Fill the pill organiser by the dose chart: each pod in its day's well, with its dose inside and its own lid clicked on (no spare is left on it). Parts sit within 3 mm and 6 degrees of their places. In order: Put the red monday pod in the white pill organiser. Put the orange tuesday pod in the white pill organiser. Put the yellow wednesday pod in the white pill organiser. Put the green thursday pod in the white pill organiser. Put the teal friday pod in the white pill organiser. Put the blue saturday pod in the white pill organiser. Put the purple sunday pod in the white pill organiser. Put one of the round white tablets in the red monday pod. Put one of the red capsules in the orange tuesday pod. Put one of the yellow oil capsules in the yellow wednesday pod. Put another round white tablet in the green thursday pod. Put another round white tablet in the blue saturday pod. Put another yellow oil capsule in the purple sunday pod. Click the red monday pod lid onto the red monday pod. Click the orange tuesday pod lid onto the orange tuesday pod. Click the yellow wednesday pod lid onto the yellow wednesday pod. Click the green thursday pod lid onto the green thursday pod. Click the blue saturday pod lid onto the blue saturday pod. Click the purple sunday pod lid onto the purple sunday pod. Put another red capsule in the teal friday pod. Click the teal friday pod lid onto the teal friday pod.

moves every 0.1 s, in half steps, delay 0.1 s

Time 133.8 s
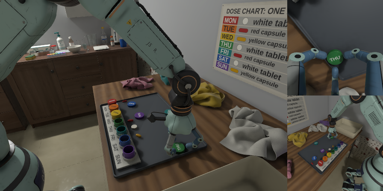C529 R522606347500600500565500576047t500469632i528515632m473515632e459484343

hold
hold
hold
Rt500504500i496498500m504498500
hold
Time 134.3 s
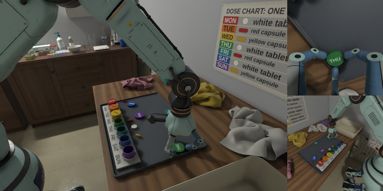C529 R522607347500600500565500576046t500469632i527515632m473515632e460484343

Ri496498500m504498500
Rt500505500i496498500m504498500
Rt500505500i496498500m504498500
Rt500501500i499500500m501499500
Rt500502498i496498497m504497497
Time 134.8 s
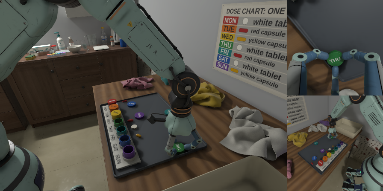C529 R522606347500600500565500576037t500473633i523513633m477513633e459484343

Rt500503498i495497497
R497494502t500503498
R492482503m505497497
R475474512500494500500t500504498
R451472528500482500500
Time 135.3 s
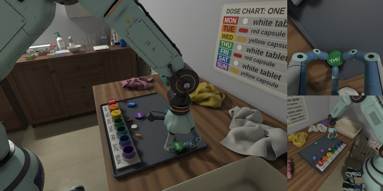C529 R521604347500600500564500577037t500473633i523513632m477513632e458483343

R429474541500474500500
R418478546500470500500
R413480549500470500500
R409480551499470503500
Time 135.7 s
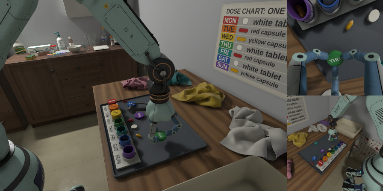C529 R505599357501600500548500588037t500473633i523513632m477513632e449473346

R409482551499470503500
R409484551501470502500
R411486550501470502500
R410488549499470503500
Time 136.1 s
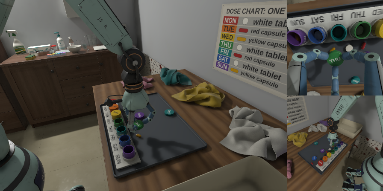C529 R486595368501600500526500596037t500473633i523513632m477513632e436465350

R418488546500474500500
R432490539501480502500
R456498525501488502500
R481510511
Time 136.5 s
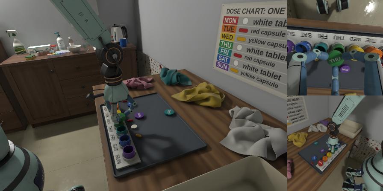C529 R469593378501600499509500600037t500473633i523513632m477513632e426460352

R497512502
R500508500
hold
hold
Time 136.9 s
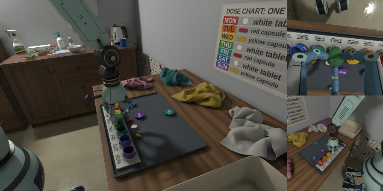C529 R468595378500600500508500600037t500473633i523513632m477513632e426460353

hold
R500504500t500506497i492495496m508496496
R500510500t500508495i490493494m511494494
R500514500
R500514500
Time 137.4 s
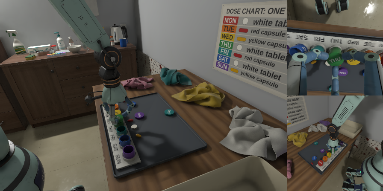C529 R468596378500600500508500600037t500473632i523513632m477513632e427461353

R500514500t500508496
R500514500
R500514500
R500516500
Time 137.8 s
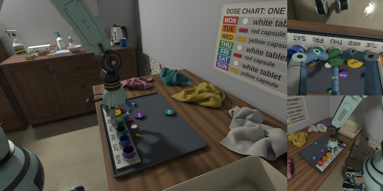C529 R468598378500600500508500600037t500473632i523513632m477513632e428462354

R500514500
hold
R500506500
R500500500
R500500500
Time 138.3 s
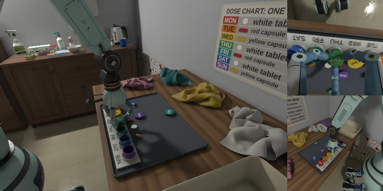C529 R468598378500600500508500600037t500473632i524513632m477513632e429462354

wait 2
R500500500t500504498i494497497m505497497
Rt500500499i499500500m501500500
R500498500t500498500i502501500m498501500
R500496500t500496500i504502500m497502500
R500488500i503502500m497502500
R501478504m497502500
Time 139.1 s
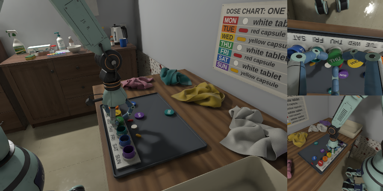C529 R468598378500600500508500600041t500471632i525514632m476514632e428462354

R506480527
R512486554t500499501
R518492580i500501501m499500501
R519498593
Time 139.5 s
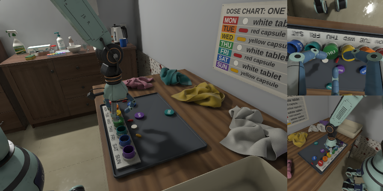C529 R469594384500600500508500600046t500469632i527515632m473516632e427461355

R521502599501498502500
R522504601
R522510601
R520516595
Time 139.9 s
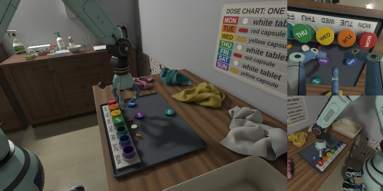C529 R474594405499600499507501600047t500468633i527516633m473516633e431468365

R515526572
R510534547
R505532521
R502522506
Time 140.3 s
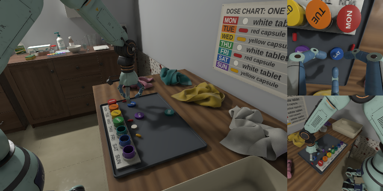C529 R478599421499600499507501600047t500468633i527516633m473516633e436477375

R500512500
hold
hold
hold
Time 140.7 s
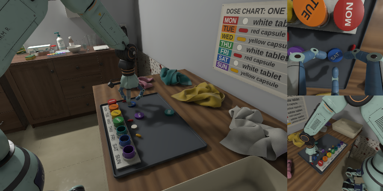C529 R478603422500600500507500600047t500468633i527516633m473516633e437479376

R500506500
R500514500
R500516500
R500514500
R500510500
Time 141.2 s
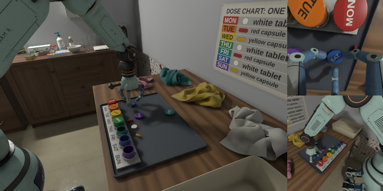C529 R478605422500600500507500600047t500468633i527516633m473516633e437480377

R500506500
R500504500
hold
hold
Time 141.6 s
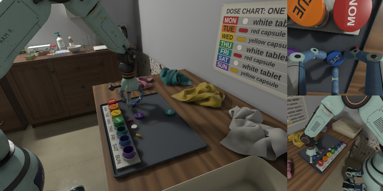C529 R478606422500600500507500600047t500468633i527516633m473516633e438481378

hold
Rt500504500i496497500m505497500
hold
Ri496497500m505497500
Rt500506500i495497500m505497500
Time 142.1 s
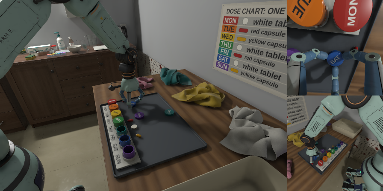C529 R478607422500600500507500600039t500471633i524514633m476513633e438481378

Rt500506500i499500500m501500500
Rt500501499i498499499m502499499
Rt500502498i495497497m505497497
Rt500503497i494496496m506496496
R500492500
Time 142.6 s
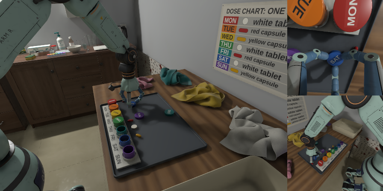C529 R478606422500600500507500600037t500473633i523513633m477513633e438481378

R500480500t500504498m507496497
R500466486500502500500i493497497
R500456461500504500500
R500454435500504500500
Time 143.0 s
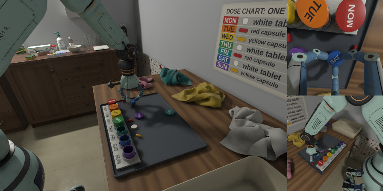C529 R478600419500600500509500600037t500473633i523513633m478513633e435476373

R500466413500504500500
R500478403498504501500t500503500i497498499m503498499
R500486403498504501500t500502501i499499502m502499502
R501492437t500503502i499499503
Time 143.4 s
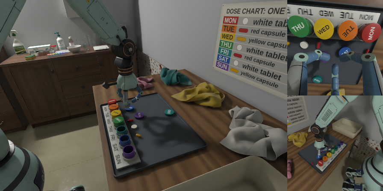C529 R478594401500600500511500599023t500478631i516510630m484509630e433469365

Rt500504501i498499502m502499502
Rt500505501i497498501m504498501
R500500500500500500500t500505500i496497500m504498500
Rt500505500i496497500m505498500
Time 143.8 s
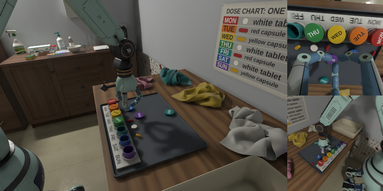C529 R478594396500600500512500599015t500483633i513508633m488507633e432466360

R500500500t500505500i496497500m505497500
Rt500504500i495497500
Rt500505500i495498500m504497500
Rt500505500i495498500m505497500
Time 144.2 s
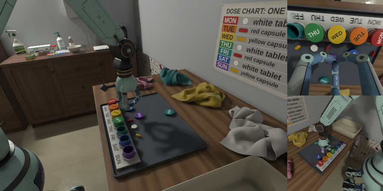C529 R478594396500600500512500599004t500488633i509505633m492504633e432466360

Rt500505500i495497500
R499502506500502500500t500489499i510506499m489507499
R498508518500504500500t500477499i519511498m479512498
R496516537500506500500t500479500i519511499
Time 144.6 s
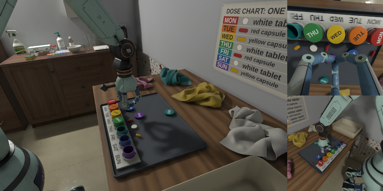C529 R478594397500600500513500599010t500486633i511506633m489506633e432466361

R493522558498506501500
R492524563497506499500
R493524558499506498500
R495520542
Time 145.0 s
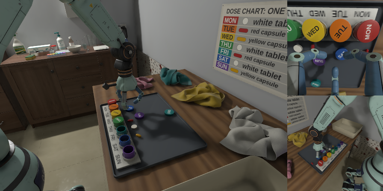C529 R476599409500600499518501598046t500469633i526515633m473515632e434471368

R496518519t500500499
R501514504
R500508500
hold
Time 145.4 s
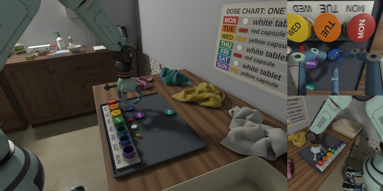C529 R476602413500600499519501598046t500469632i527515633m473515632e435475372

hold
hold
R500508500
R500514500
R500516500
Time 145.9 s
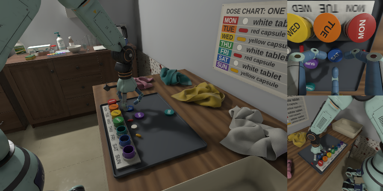C529 R476603413500600499519501598046t500469632i527515633m473515632e436475372

R500514500
R499510498
R500506500
hold
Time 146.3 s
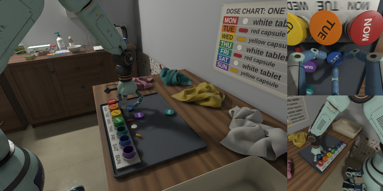C529 R476606413500600499518501598046t500469632i527515633m473515632e437476373

hold
hold
Rt500504500i495497500m504498500
hold
Rm504498500
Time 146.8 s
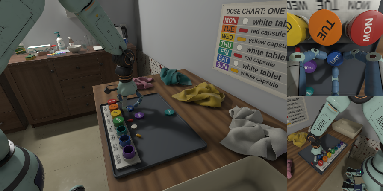C529 R476606413500600499518501598042t500471632i525514633m475515632e437477373

Rt500505500i495497499m504498500
Rt500505500i495497500m504498500
Rt500501499i498499499m501499499
R500502500t500502498i495497497m504497497
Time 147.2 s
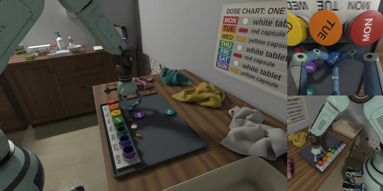C529 R476606413500600499518501598037t500473633i522513634m477514633e437477373

Rt500504497i494496495m506496496
R500494500t500503499i496497498m504498498
R500478500
R499460488
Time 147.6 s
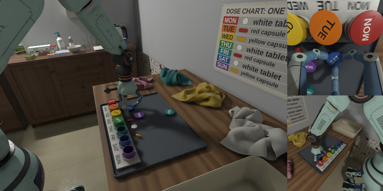C529 R476604413500600499519501598037t500472633i522513633m477513633e436475372

R500448468t500503498i496498497
R502450443m505498498
R503466416i495497497
R504482398
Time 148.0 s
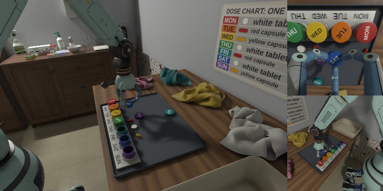C529 R476595403500600500518500598037t500473632i522513633m477513633e432469366

R502488392t500504498m505497497
R504492391i494497497m506497497
R503494394
R504496388
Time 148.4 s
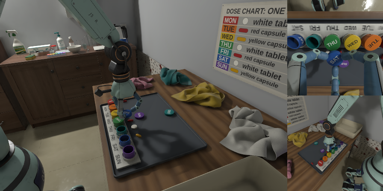C529 R476593380500600500518500598037t500473632i522513633m477513633e429462355

R504498391
R503500401
R503502418
R503506447
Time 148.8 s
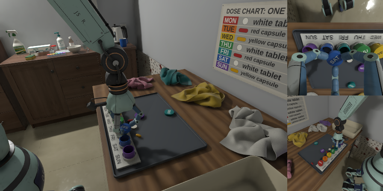C529 R476592357500600500518500598037t500473632i522513633m477513633e427459346

R502512477
R499512496
hold
hold
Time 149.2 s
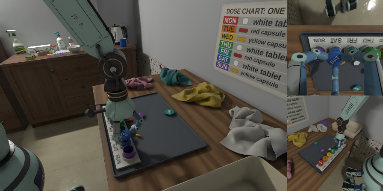C529 R477594353500600500518500598037t500473632i522513633m477513633e429459344

hold
R501506502t500506497i491495496m509495495
R499512503t500508496i489494494m511494493
R499514503
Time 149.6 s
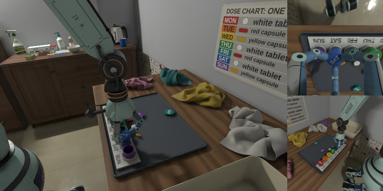C529 R477595353500600499518501598037t500473632i522513633m477513632e430460344

R500514500m512493493
R500514500
R500514500
R500514500
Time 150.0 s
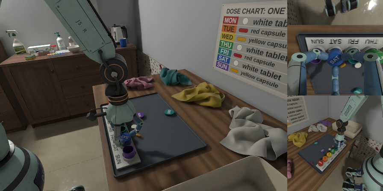C529 R477598353500600499518501598037t500473632i522513632m477513632e432461345

R500518500
hold
hold
R500506500
R500500500
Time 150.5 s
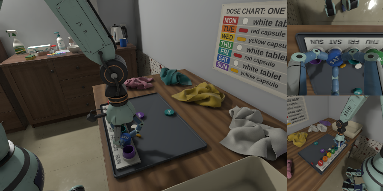C529 R477598353500600499518500598037t500472632i522513632m477513631e432461345

R500498500
hold
hold
Rt500507497i491495495m509495496
R500498500t500502499i497498499m503498499
